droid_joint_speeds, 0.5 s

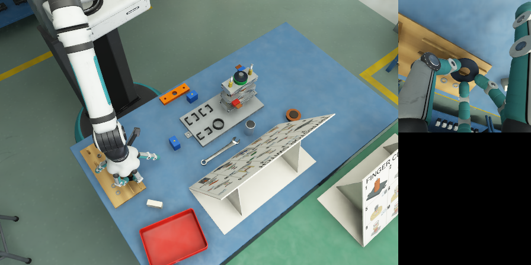R joints 24 48 92 1 40 4, 592 -236 57, 1 1 -100, 88 -48 0, 31, tips 0 -23 145, 99 -32 140, 14 20 146, -14 18 146, -100 -32 139. Torso joints 723. Base. Camera 1035 -326 1025, -36 33 -87, 67 74 0

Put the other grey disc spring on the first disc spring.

[-0.36, -0.37, 0.28, -0.02, 0.08, -0.03, 0.90, 0.000, 0.000, 0.000, -0.003, 0.002, 0.001, 0.000, 0.000, 0.000, 0.000, 0.000, 0.000, 0.016, 0.006, 0.011, 0.000, 0.000, 0.000, 0.000]
